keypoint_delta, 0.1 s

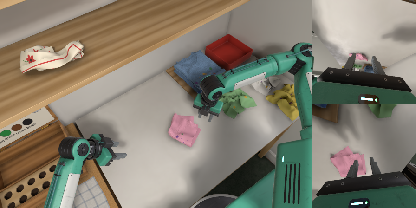R 167 839 514, 0 100 0, 88 0 -47, 36. L -195 778 341, 47 82 32, -57 1 82, 50. Base. Camera 938, -5 81 58, 100 7 0

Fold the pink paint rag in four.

R493505503498501493504501507 L500500500 B500500500
